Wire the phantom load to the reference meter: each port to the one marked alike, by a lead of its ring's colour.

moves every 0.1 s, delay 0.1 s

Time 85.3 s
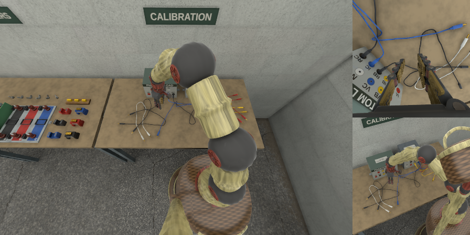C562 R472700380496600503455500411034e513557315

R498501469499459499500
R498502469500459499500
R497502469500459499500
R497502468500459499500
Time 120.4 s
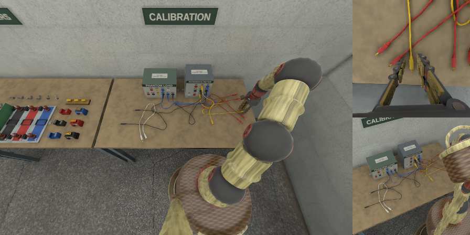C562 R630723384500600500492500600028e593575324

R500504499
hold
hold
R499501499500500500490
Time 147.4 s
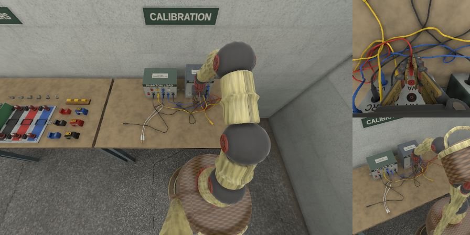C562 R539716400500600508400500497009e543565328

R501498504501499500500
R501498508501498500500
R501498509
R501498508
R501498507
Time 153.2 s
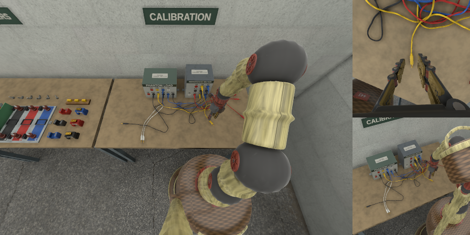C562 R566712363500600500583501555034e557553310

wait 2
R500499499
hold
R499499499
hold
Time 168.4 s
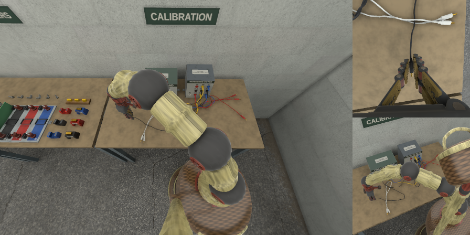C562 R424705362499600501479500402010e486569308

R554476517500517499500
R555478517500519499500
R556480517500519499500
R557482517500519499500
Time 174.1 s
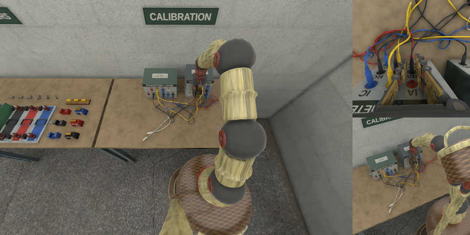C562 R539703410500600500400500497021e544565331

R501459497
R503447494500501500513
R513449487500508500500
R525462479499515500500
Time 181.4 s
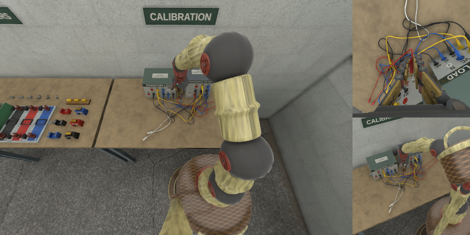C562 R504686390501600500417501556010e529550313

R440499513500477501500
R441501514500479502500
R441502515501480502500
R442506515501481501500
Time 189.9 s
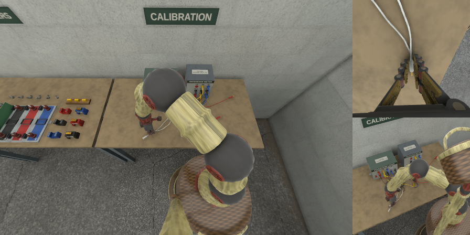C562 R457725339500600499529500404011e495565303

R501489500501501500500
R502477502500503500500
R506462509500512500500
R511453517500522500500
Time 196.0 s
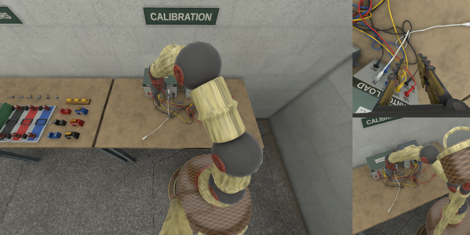C562 R473692381498600503428501431034e515554311

R482505461500463502500
R481506462500463502500
R481507462500463502500
R480508462499463501500
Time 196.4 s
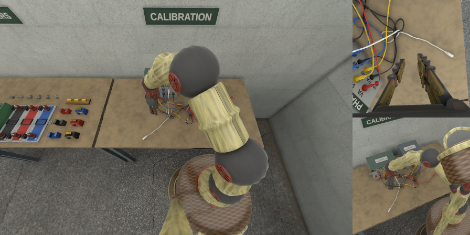C562 R465695365495600502474501403034e512552304

R480509461499463501500
R480511460499463502500
R480513459500465502500
R480515458499467502500
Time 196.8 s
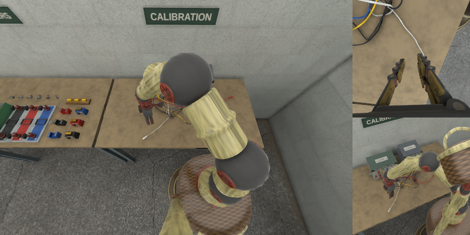C562 R456700348494600498529500404034e508552299

R481516463499472502500
R485517469499478501500
R491515480499486501500
R495511490
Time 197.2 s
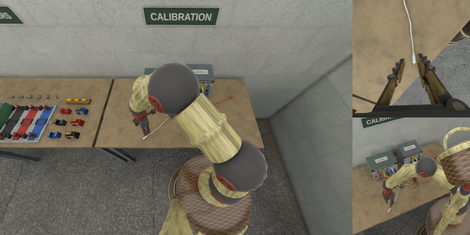C562 R449709333494600495564500423034e501556296

R499505496500499501500
hold
hold
hold
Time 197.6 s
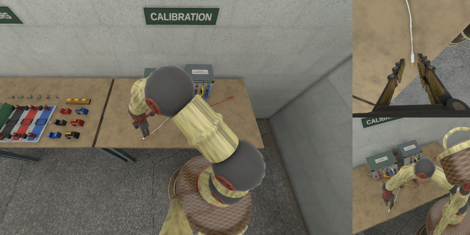C562 R448711332493600495564500424034e500557295

R505511501500500500488
R508524502500501500500
R508530501
R504526501
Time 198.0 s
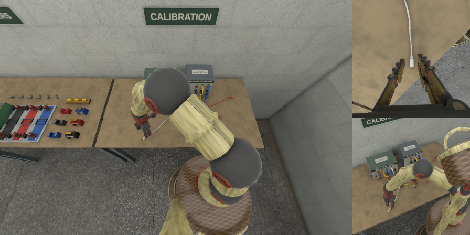C562 R450718333493600494564500423034e498560298

R502519499
R501511499
R502504499
hold
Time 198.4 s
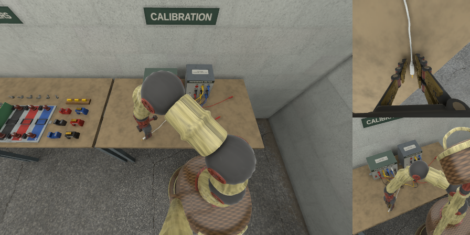C562 R450725333493600495564500423022e495566301

R502501499500500500478
hold
hold
hold
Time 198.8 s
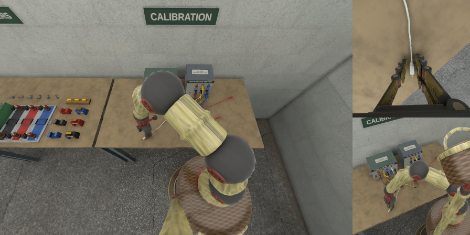C562 R450725333494600494564500423021e494566302

R501500500500500501500
hold
hold
hold
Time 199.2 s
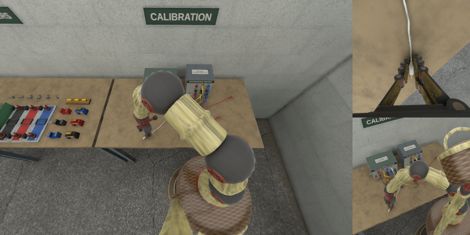C562 R450725333494600494563499423011e494566302

hold
hold
R501490500
R503478502500503501500
R512465509500511500500
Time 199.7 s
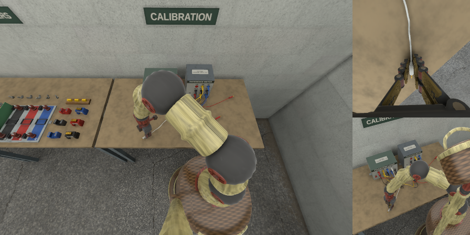C562 R450723333493600494563500423011e495565301

R524458516500519500500
R533460524500524500500
R538467529500528499500
R539474532500530499500
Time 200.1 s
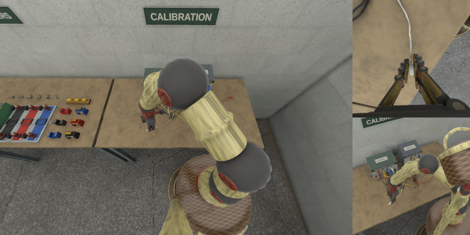C562 R460708342491600497538500408011e506555299

R540478532500531499500
R541481532500533499500
R541482532500534499500
R541484533500534499500
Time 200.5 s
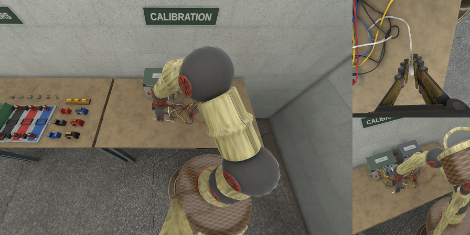C562 R477699355490600500492500400011e518549299

R542487533500534499500
R542489533500534499500
R542490533500535499500
R542492533501535499500
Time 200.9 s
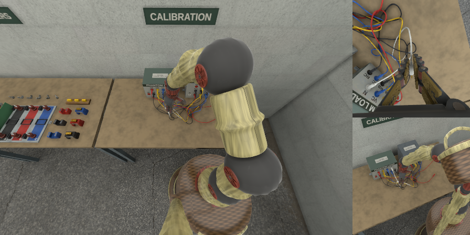C562 R493694370492600504445499416011e526547302

R543493533501534499500
R543494534500533499500
R544497535500532499500
R545502536501530499500
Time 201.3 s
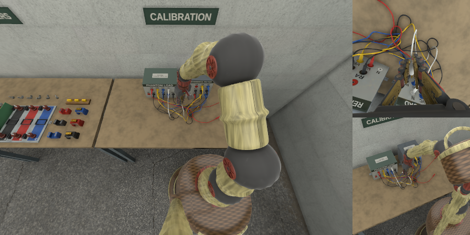C562 R511692384495600507412499452011e533548307

R543508535501528499500
R535523529501525499500
R524537521501521499500
R512545512501512499500
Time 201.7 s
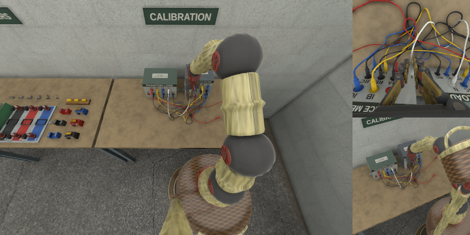C562 R526699398499600508401499490011e538554317

R504542506501504500500
R501531501
R500519499
R500507499
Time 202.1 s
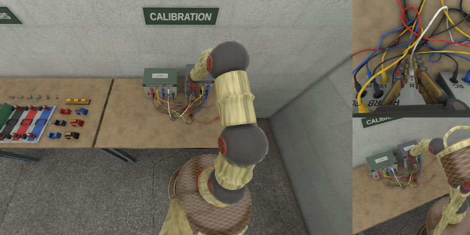C562 R528715400499600509400500497011e538565327

R501501499
hold
R501499500
hold
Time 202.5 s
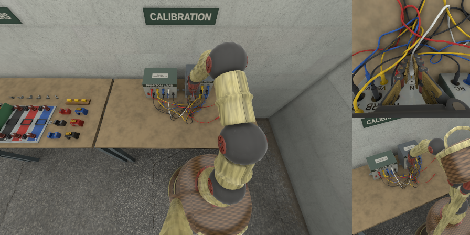C562 R528716400499600509400500496011e538565328

hold
R501498503500501500500
R501498508
R501498509
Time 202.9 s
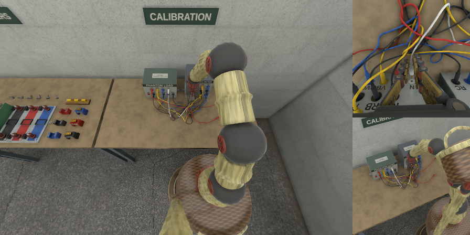C562 R528716402500600509400500497011e538566329

R501499507
R501498506501500500500
R501497505
R501497503
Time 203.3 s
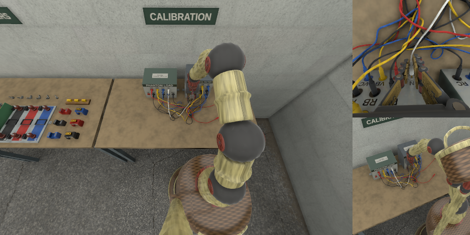C562 R528716405500600509400500497011e538567330

hold
Re498498506
hold
hold
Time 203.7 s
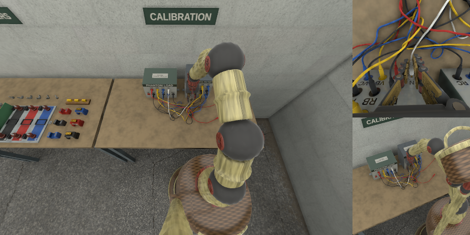C562 R528716405500600508400500497011e538567331

R501497504502500500500
R501497507
R500496509
R500495510503500501500
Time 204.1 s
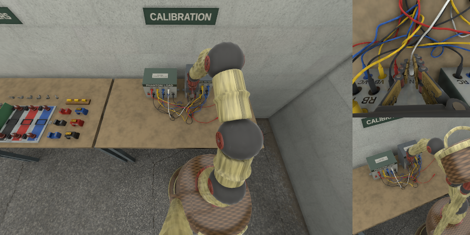C562 R528716407500600509400500497011e538568332

R500495512
R501495513504500500500
R501495510
hold
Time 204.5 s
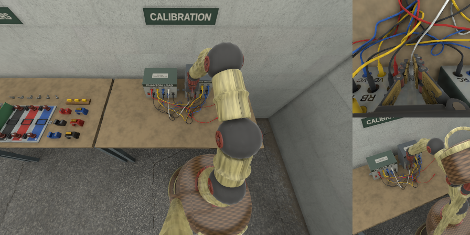C562 R528716409500600510400500497011e538569334

hold
R501497504501501500500
R501498500500501500510
R501499499500500500500
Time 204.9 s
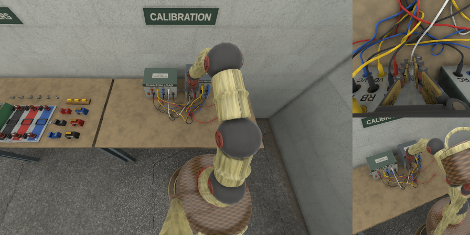C562 R528716409500600509400500497010e538569333

hold
hold
hold
hold
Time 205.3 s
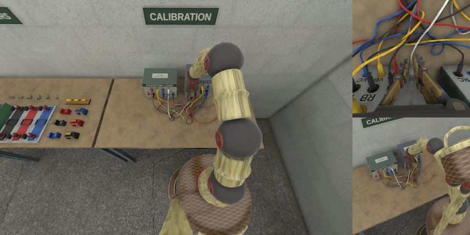C562 R528716408500600509400500497016e538568332

R501496498
R501488497
R501477497
R501460496
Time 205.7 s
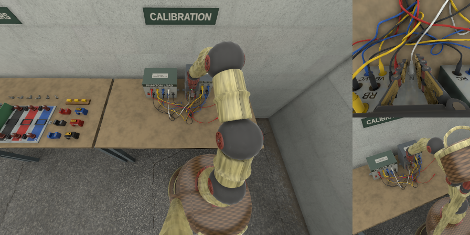C562 R528713407500600509400500497021e538567331

R501447495500500500513
R502440494
R506442491499502500500
R523454485498507500500
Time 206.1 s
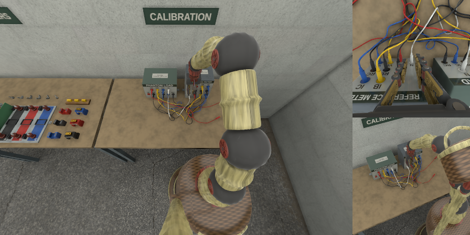C562 R528691406500600510400500497023e539556321

R541471480498512500500
R555486483498516501500
R560495488498519501500
R561503495498521500500
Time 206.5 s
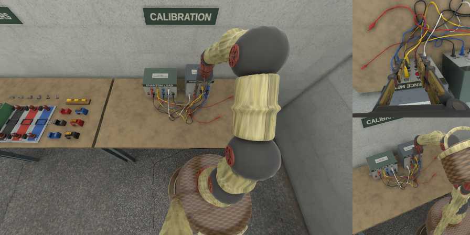C562 R546681400500600508401499516034e546547312

R560508500498521500500
R559512505498522500500
R558515508498523500500
R556517511498523500500
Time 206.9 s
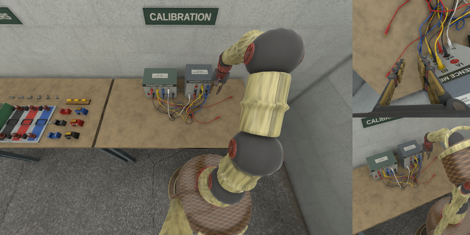C562 R570685401501600505411499546034e556550315

R554519514498523500500
R552522517499523500500
R550524519499522500500
R548526522500520500500
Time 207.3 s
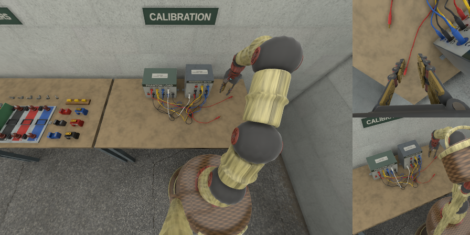C562 R593694407501600501432500573034e568560325

R545528523500518500500
R538529521500515500500
R529526518500511500500
R518520512501507499500
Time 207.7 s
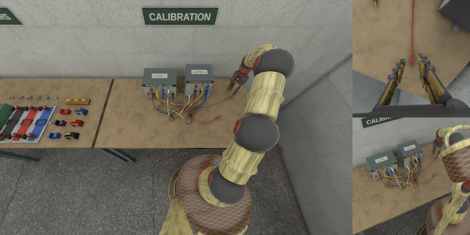C562 R610706417499600499452501588034e579575335

R508512507
R502505502
R499501499
hold
